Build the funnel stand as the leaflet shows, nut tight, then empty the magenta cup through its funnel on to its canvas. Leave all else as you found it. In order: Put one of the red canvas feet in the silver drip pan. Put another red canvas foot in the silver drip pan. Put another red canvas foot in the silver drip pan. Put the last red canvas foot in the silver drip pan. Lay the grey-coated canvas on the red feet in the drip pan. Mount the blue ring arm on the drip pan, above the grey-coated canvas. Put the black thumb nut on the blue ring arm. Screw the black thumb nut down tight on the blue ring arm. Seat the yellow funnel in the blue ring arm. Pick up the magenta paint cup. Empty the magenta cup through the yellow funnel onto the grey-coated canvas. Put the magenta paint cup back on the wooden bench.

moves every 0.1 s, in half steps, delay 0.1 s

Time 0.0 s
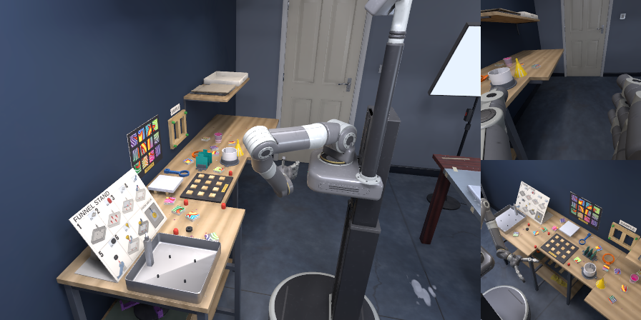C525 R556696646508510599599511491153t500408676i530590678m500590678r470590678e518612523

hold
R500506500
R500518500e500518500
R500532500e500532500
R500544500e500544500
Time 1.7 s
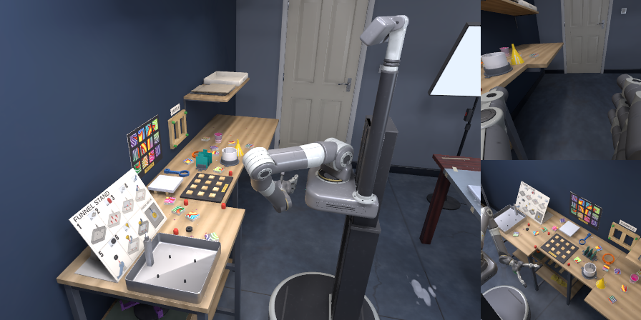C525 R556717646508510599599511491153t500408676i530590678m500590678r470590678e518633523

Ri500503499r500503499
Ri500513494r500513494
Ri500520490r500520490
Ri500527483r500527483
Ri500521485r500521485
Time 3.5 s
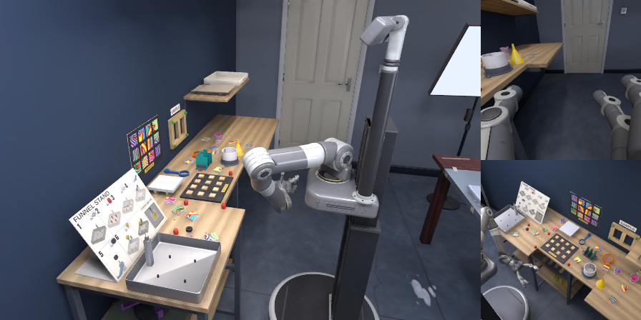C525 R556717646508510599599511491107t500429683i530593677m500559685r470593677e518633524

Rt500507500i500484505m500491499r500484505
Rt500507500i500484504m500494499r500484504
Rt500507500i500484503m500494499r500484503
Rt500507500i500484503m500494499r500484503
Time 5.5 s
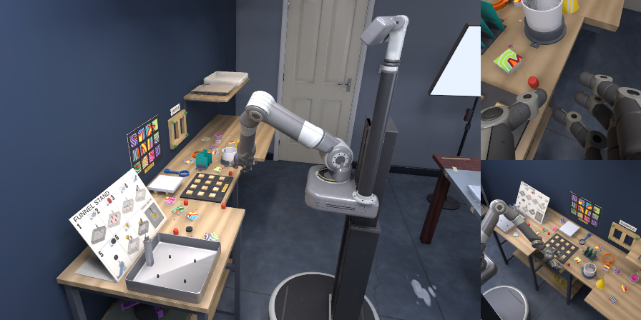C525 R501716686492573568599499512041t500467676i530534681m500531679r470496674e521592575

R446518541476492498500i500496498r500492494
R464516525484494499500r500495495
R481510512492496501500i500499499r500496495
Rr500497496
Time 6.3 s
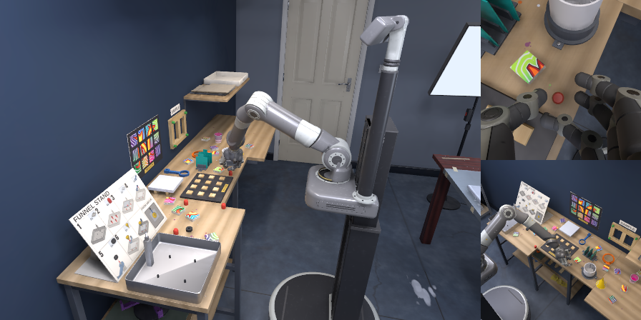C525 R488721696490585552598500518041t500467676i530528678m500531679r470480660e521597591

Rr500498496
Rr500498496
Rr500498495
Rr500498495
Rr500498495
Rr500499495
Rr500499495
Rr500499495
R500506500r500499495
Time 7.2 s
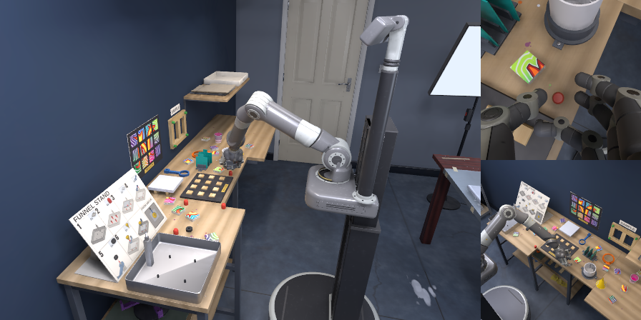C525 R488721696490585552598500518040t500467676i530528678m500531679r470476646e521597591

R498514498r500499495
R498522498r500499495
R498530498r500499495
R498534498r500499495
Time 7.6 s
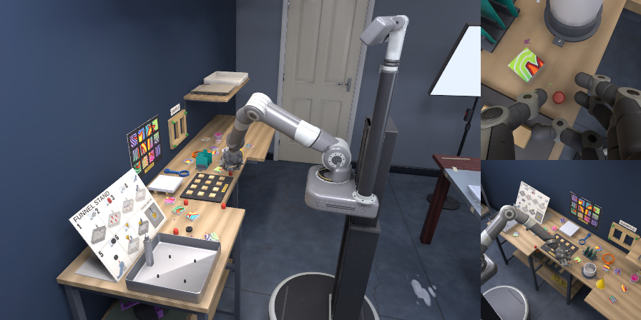C525 R488725696490585552598500518040t500467676i530528678m500531679r470474640e520599591

R498534498r500499495
R498526500r500500495
R500518500r500500495
R500508500r500500495
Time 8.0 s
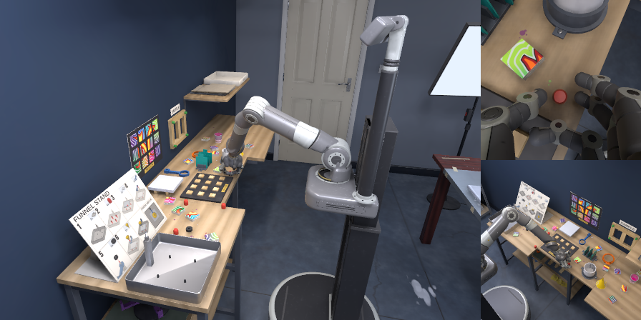C525 R487731696490585552598500518040t500467676i530528678m500531679r470473633e518603593

Rr500500495
Rr500500495
Rr500500495
Rt500502500r500500495
Rt500510500m500491500r500501495
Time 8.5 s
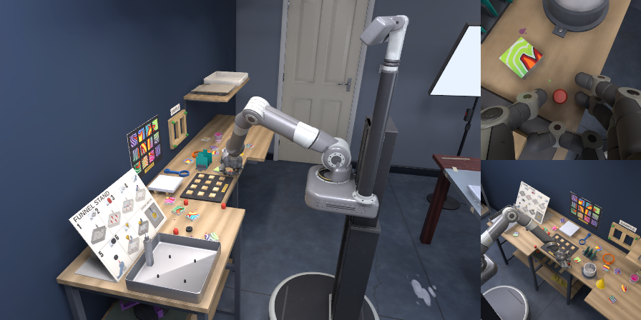C525 R487732696490585552598500518040t500467676i530528678m500531679r470474626e518604594

Rm500486496r500501496
Rm500486496r500501496
Rm500487496
Rt500503500m500488497
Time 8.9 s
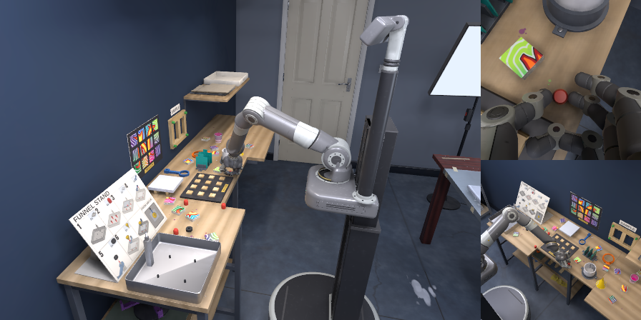C525 R487732696490585552598500518021t500475676i530528678m500520676r470474620e518603594

Rt500505500m500488496
Rt500507499m500487495
Rt500511498
Rt500513496
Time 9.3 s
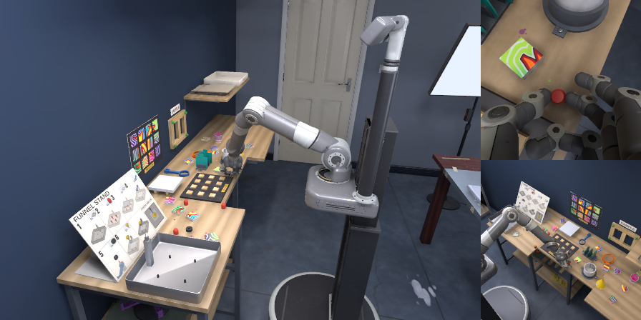C525 R487732696490585552598500518019t500474677i530528678m500516675r470475619e518603594

Rt500515494
hold
hold
hold
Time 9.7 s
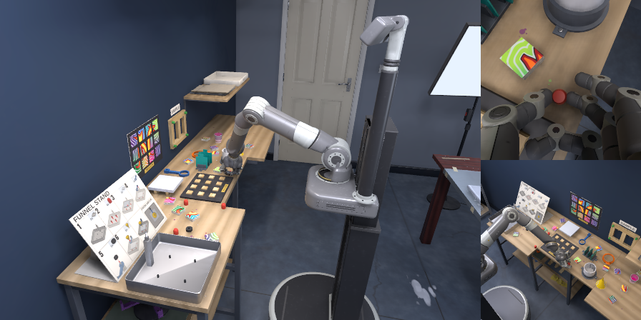C525 R487732696490585552598500518018t500477676i530528678m500518676r470475619e518603594

R500494500
R500486500
R500474500
R500462500
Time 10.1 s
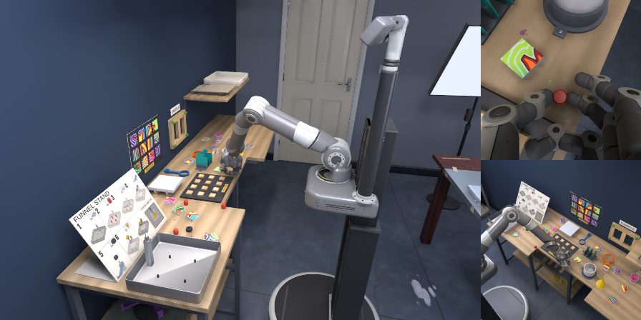C525 R487731696490585552598500518018t500477676i530528678m500518676r470475619e518603593

R500456500
R500456500
R500466498
R502476500
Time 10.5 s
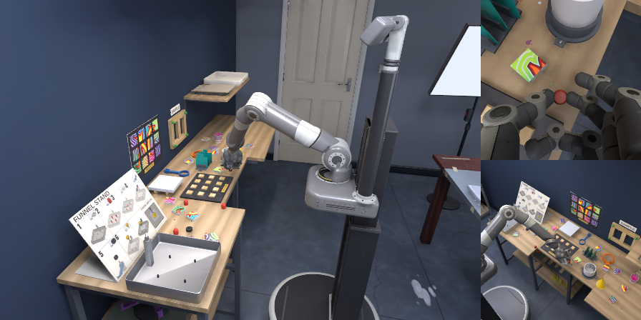C525 R487722696490585552598500518015t500479675i530528678m500517676r470475619e520597590

R500488500
hold
hold
hold
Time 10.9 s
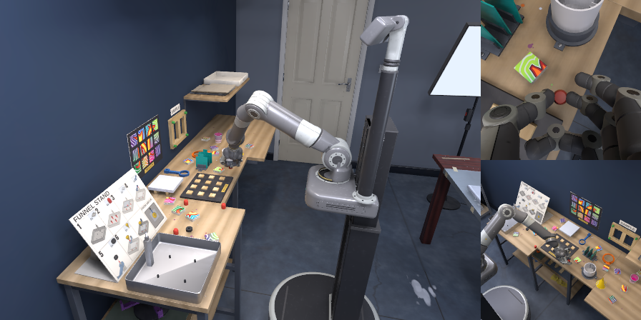C525 R487718696490585552598500518015t500479675i530528678m500517676r470475619e521596589

R500492496498506504500
R499484490497512512500
R494476477494522522500
R491470465491532529500
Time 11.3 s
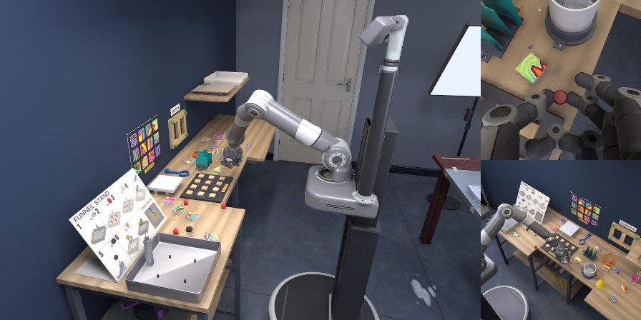C525 R487717694489585552599505514015t500479675i530528678m500517676r470475619e522594588

R486470449487540535500
R486472434485546539500
R483478424482548541500
R479484418479550538500
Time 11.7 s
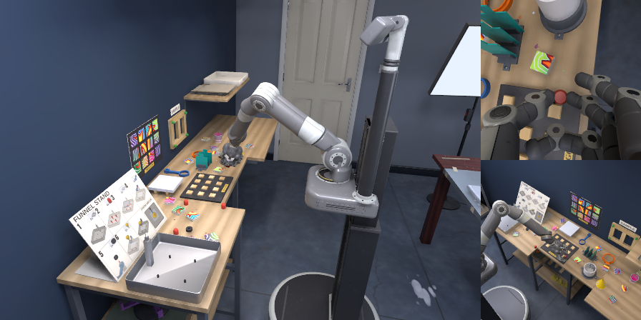C525 R484710683481586548594530483015t500479675i530529678m500517676r470475619e527585583

R477490414477550536500
R474496407477550536500e523470464
R476498408477550536500e523472466
R478500406477550534500e520478460
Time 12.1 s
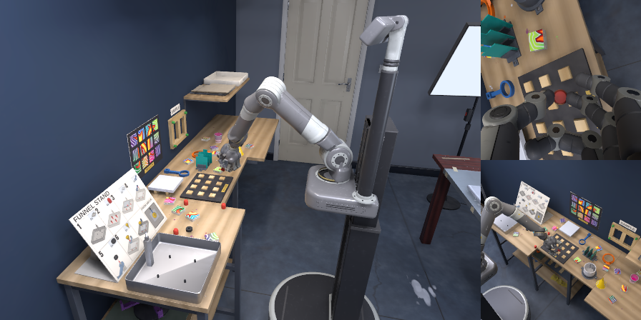C525 R479708664473586543567548444015t500479675i530529678m500517676r470475619e532577574

R475502401475550532500
R473500401473550532500
R475502399471550530500
R475502399471550530500
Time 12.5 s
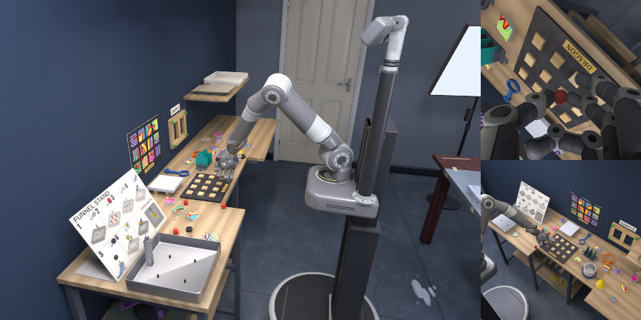C525 R473708642467586538526547416015t500479675i530529678m500517676r470475619e536573565

R473502397471552530500
R473500399471550528500e516494457
R477502414474540522500e512498459
R482502430479534516500
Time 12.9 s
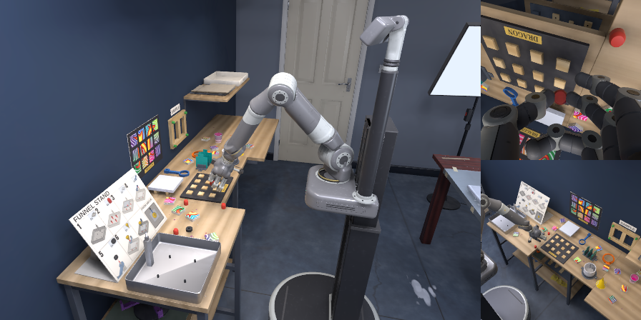C525 R468708619461586533481528406015t500479675i530529678m500517676r470475619e540571555

R481502438480530516500e513486509
R478500426478536518500e517478540
R476500410472544522500e513486509
R473500395468548523500e507500462
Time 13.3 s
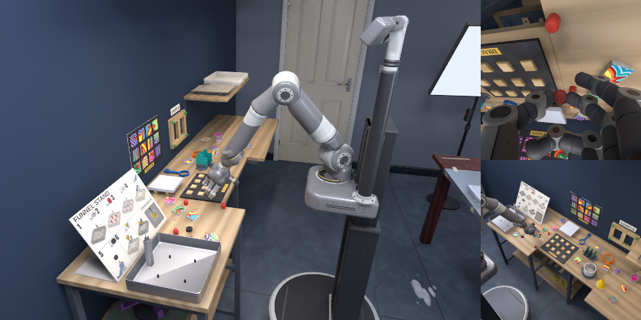C525 R463708603458586530453508412015t500479675i530529678m500517676r470475619e543568555

R470502383464554525500e507508440
R470500387464552523500e509510445
R473500395464552521500e506510452
R471500397464552521500e506512456
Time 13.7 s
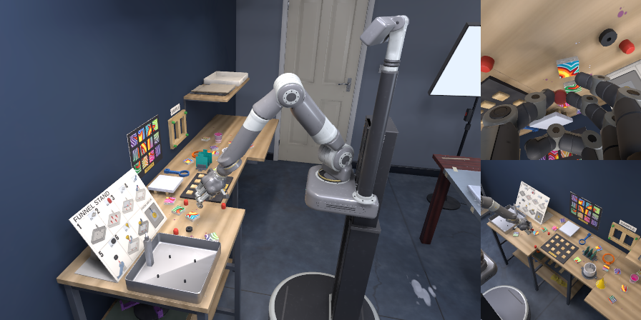C525 R457708578454585525424477439015t500479675i530529678m500517676r470475619e545569545

R471502395464550521500e506514456
R473502395462548519500e506516456
R473500399460548517500e504516456
R473500399460550517500e503516460
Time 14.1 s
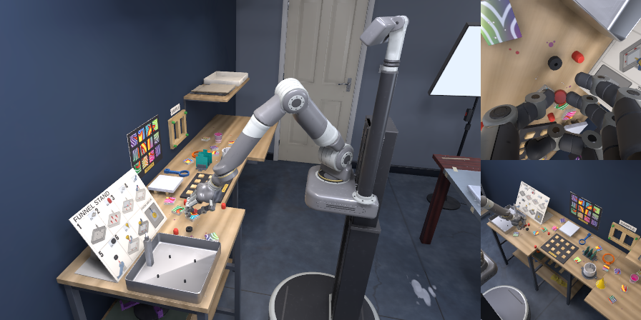C525 R451709555450584521413453482015t500479675i530529678m500517676r470475619e546572535

R475502401460550517500e501518462
R474502403461550515500e501520464
R474500403459548512500
R474502403457548512500
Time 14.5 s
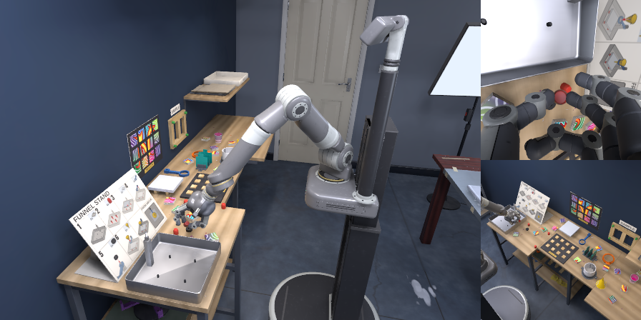C525 R445709532447584515422445532015t500479675i530529678m500517676r470475619e546577527

R474504405457548510500
R474506407457548508500
R474508409457548506500
R476516410457548504500
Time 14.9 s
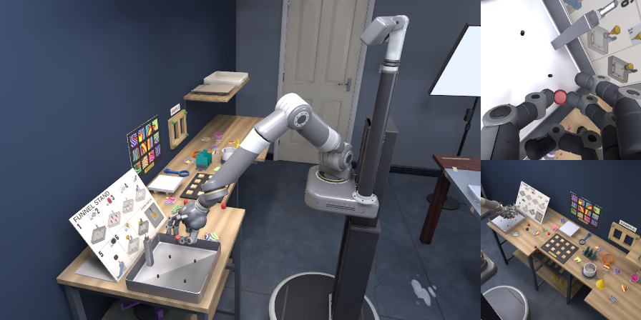C525 R439710511446583508447458574015t500479675i530529678m500517676r470475619e546582520

R477524414458550502500
R480530426460546500500
R483534440466540501500
R488530459474530500500
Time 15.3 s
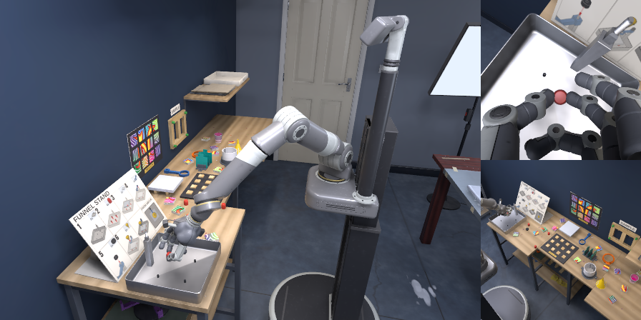C525 R434715492446584502481486597015t500479675i530529678m500517676r470475619e543592513

R494524475482520498500
R497514490490510499500
hold
R500500500500500500500
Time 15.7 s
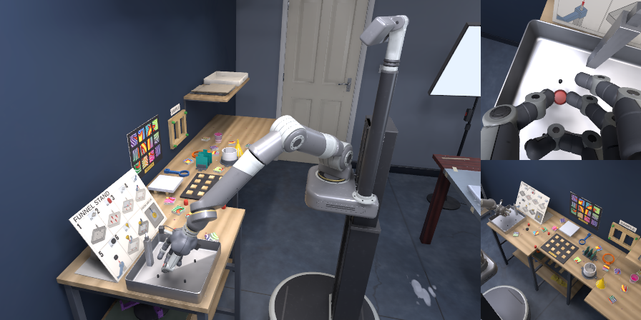C525 R432721485447585499498500600015t500479675i530529678m500517676r470475619e541598510

hold
R500500502
R498502502
R492504501498500500500
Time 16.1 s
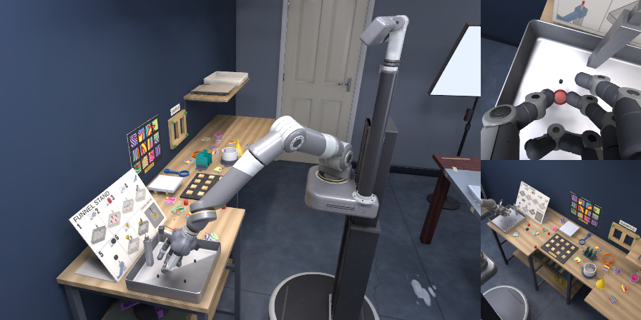C525 R432721485447585499498500600015t500479675i530529678m500517676r470475619e541598510

R482508502496500498500
R472512502494500495500
R470516501494500495500
R474522502496500496500
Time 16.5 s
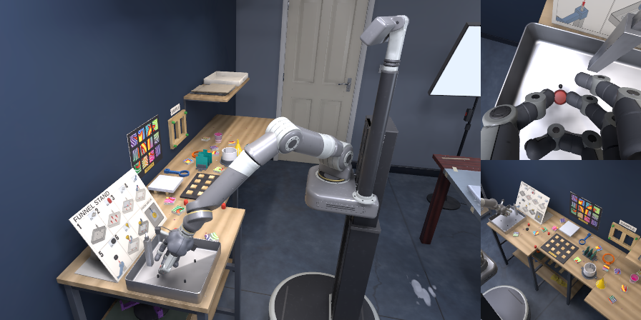C525 R429723485449586497499502600015t500479675i530529678m500517676r470475619e536601513

R482522500496500496500
R490522501
R496520502
R500520500
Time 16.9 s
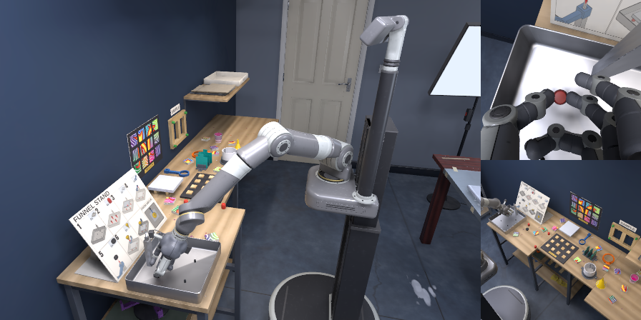C525 R424728485451587495499505600015t500479675i530529678m500517676r470475619e531606516

R500514500
R500510500
R500512500
hold
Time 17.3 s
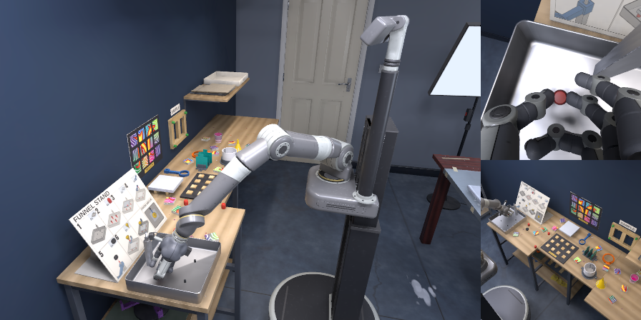C525 R424730485451587495499505600015t500479675i530529678m500517675r470475619e530608515

hold
Rt500488500m500507499
Rt500486500m500506499
Rt500486499m500506498
Rt500489500m500509501
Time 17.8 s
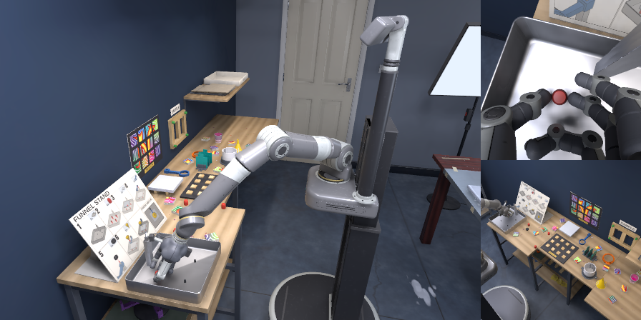C525 R424731485451587495499505600028t500470675i530529678m500522674r470475619e530609515

Rt500497501m500509503
Rt500501501m500506503
Rt500503501m500503503
hold
hold
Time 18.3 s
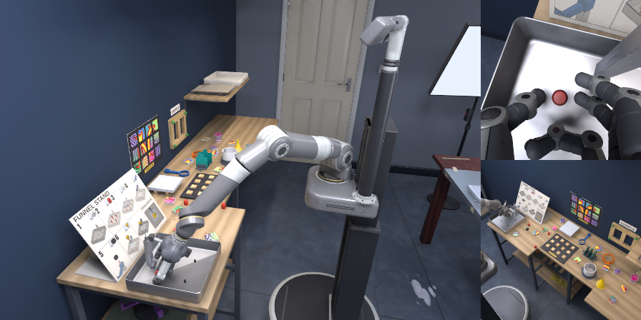C525 R424731485451587495499505600042t500466676i530529678m500530677r470475619e530609515

Rt500501500m500501502
hold
Rm500502502
Rm500503501
R500494502m500503500
R500484502m500504499
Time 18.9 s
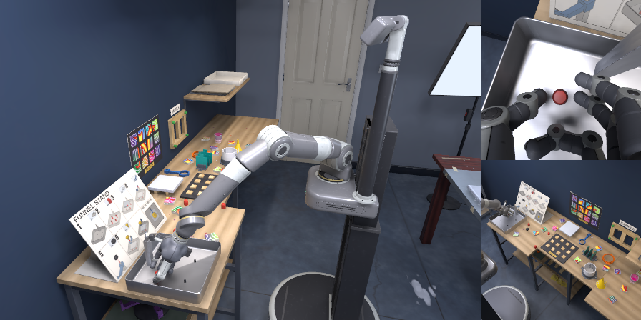C525 R424731485451587495499505600040t500467676i530529678m500530679r470475619e530608515

R507466509500498500500m500501499
R517452518500496496500m500499499e508450529
R533446533501494492500m500498500e508434545
R546448548503492490500e513424553
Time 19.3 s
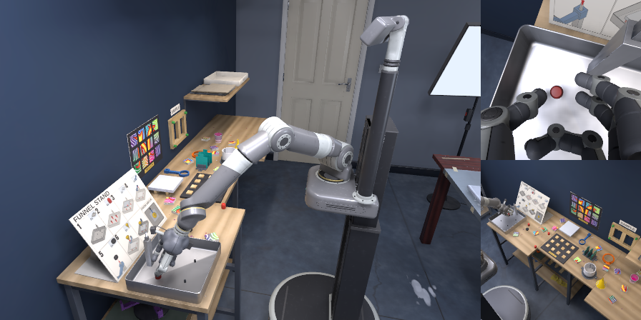C525 R427723488453588494497505600042t500467676i530529678m500532678r470475619e531602518

R559456563503490488500e517424562
R567466578503490486500e516428570
R571478588503490484500
R568484592503490484500
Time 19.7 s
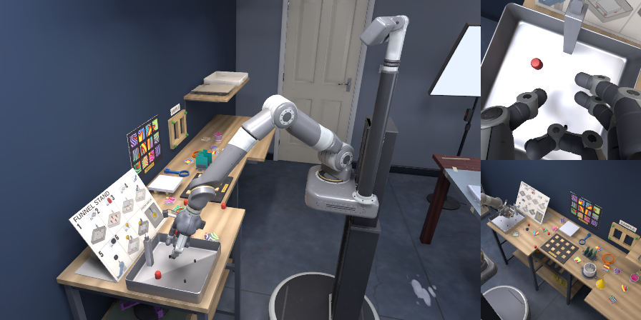C525 R440714503460592493490503599041t500467676i530529678m500531678r470475619e535585531

R562490596503490484500
R553494601501490486500
R545496606499492488500
R539496610499494488500
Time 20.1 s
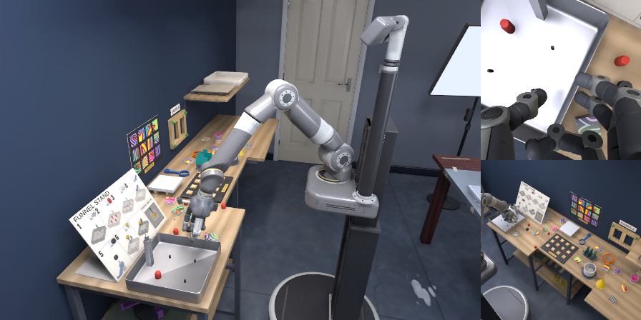C525 R454712525470595492483503598041t500467676i530529678m500531678r470475619e538574548

R530498611499494492500
R520498612499494494500
R508498615498494498500
R498498616498496500500
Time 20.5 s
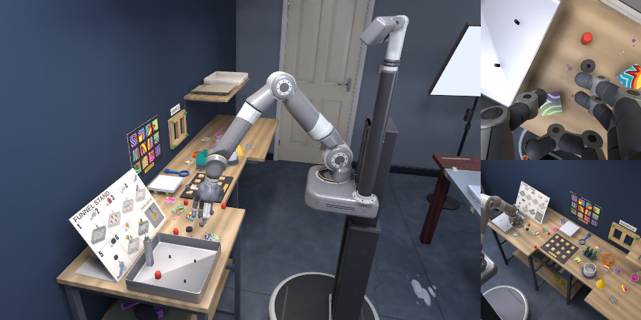C525 R459711549475596490478504598041t500467676i530529678m500531678r470475619e540570567

R488498613498496502500e506508593
R478498611497496506500
R468500610497496508500
R461500607499496510500
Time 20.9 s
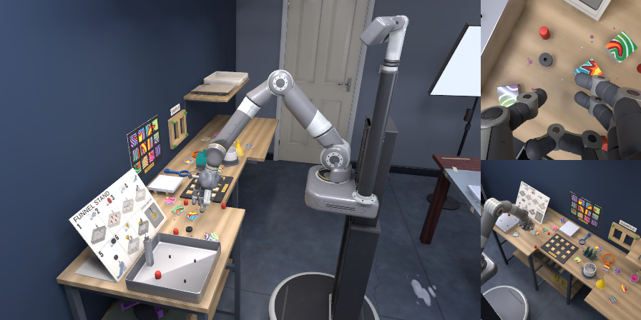C525 R455710575472595488475505597041t500467676i530529678m500531678r470475619e541571587

R453504602499496512500
R447510600499494514500
R441518595501494514500
R440524589501494514500
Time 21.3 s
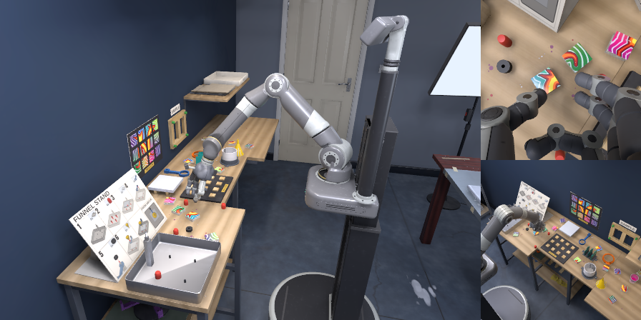C525 R444712597464592486470503595041t500467676i530529678m500531678r470475619e541578605

R447530574501494514500
R457532558501494512500
R471528538499496508500
R482522521499498506500
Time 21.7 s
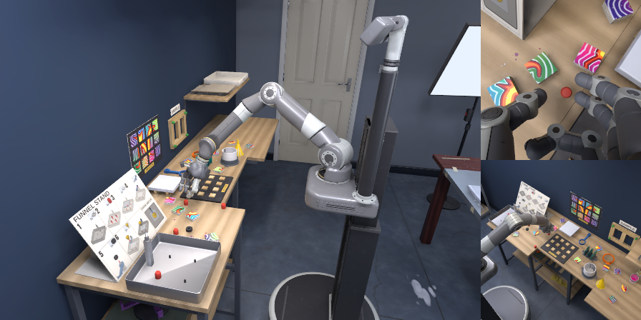C525 R433718613458589484466501594041t500467676i530529678m500531678r470475619e538591618

R491512507
hold
hold
hold
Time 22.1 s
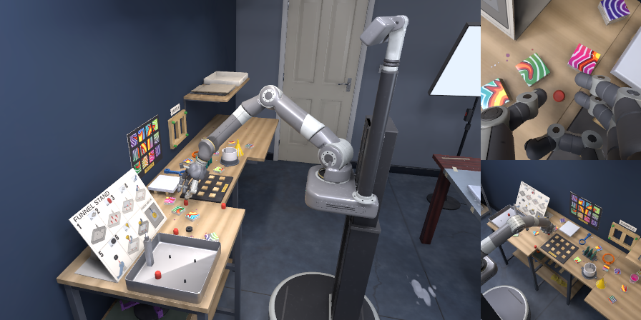C525 R431721614456588483465500594041t500467676i530529678m500531678r470475619e537596622

R500508500
R500518498
R500528498
R500534500
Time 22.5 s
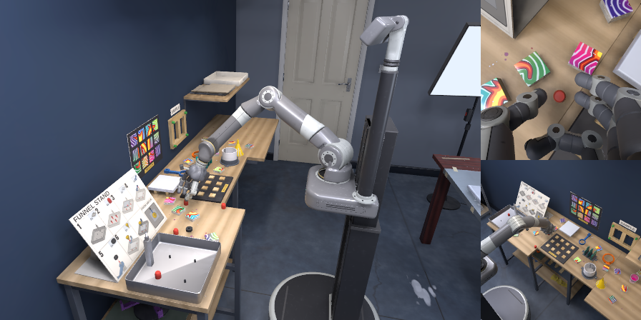C525 R431723614456588483465500594041t500467676i530529678m500531678r470475619e536597622

R502534500
R500530500
R500522500
R500512500
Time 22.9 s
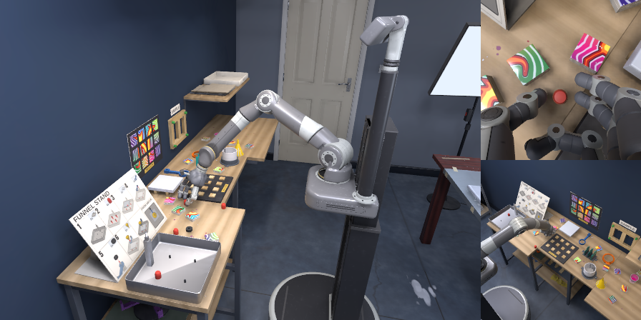C525 R431731614456588483465500594041t500467676i530529678m500531678r470475619e534602623

R500506500
hold
hold
hold
Rt500510500m500493501
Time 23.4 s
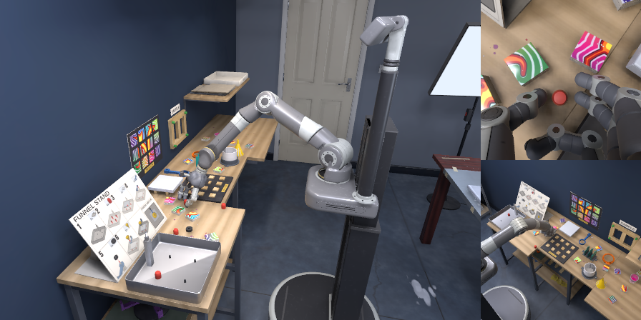C525 R431732614456588484465500594041t500467676i530529678m500531678r470475619e533603623

Rm500487497
Rm500486496
Rm500486496
Rt500503500m500488497
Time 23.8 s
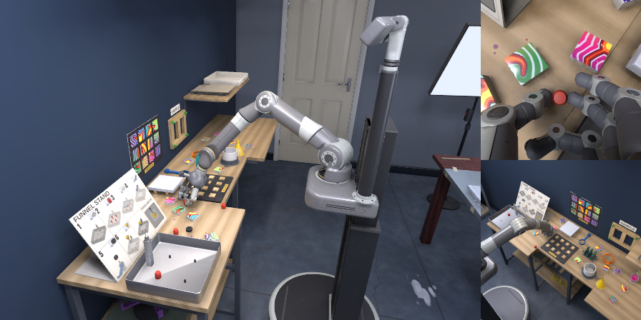C525 R431732614456588484465500594021t500475676i530529678m500519676r470475619e533603623

Rt500505500m500488497
Rt500508499m500487495
Rt500511497
Rt500514496
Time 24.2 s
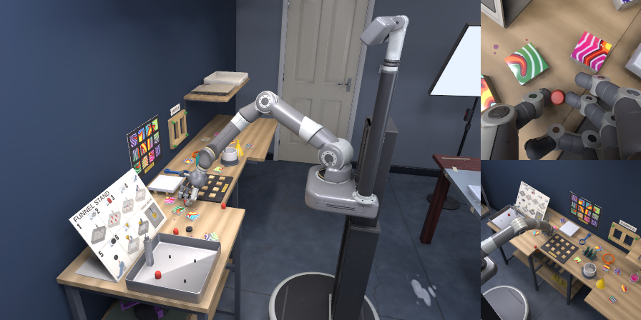C525 R431732614456588484465500594019t500474677i530529678m500516676r470475619e534603623

Rt500516494
Rt500517493
hold
hold
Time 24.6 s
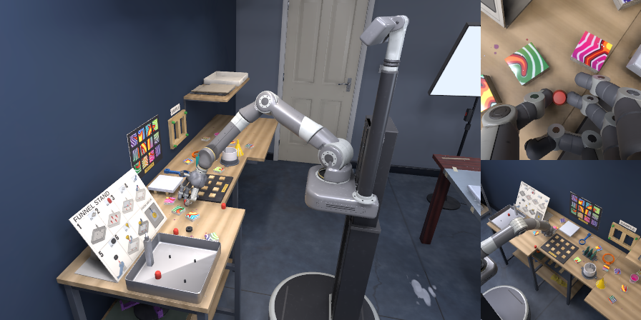C525 R431732614456588483465500594018t500477676i530529678m500518676r470475619e533603623

R500494500
R500486500
R500472500
R500462500
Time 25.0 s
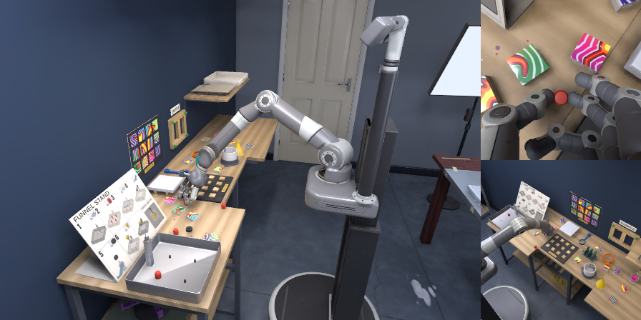C525 R431730614456588483465500594018t500478675i530529678m500519677r470475619e534602623

R500454500
R500456500
R500464500
R500476500
